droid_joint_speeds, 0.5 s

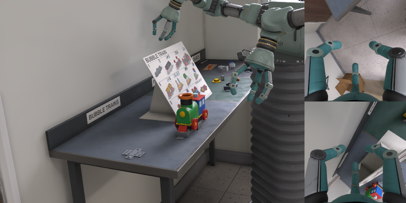R joints 116 77 -92 113 -144 120 37, 467 -488 303, 42 -26 -87, -59 65 -47, 52, tips 0 -34 146, 29 17 146, -29 17 146. L joints 126 60 -124 134 -132 86 -84, 457 298 200, 45 8 -89, -62 -69 -37, 73, tips 0 45 147, 39 -22 146, -39 -22 147. Torso joints 342. Base. Camera 1082 1353 566, -27 -92 -29, -95 31 -7

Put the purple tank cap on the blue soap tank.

[-0.11, 0.47, 0.01, -0.11, -0.19, -0.12, 0.05, 0.64, 0.000, 0.000, 0.000, 0.000, 0.000, 0.000, 0.000, 0.000, 0.000, 0.00, 0.00, 0.00, 0.00, 0.00, 0.00, 0.00, 0.48, 0.000, 0.000, 0.000, 0.000, 0.000, 0.000, 0.000, 0.000, 0.000, 0.000, 0.000, 0.000, 0.000]
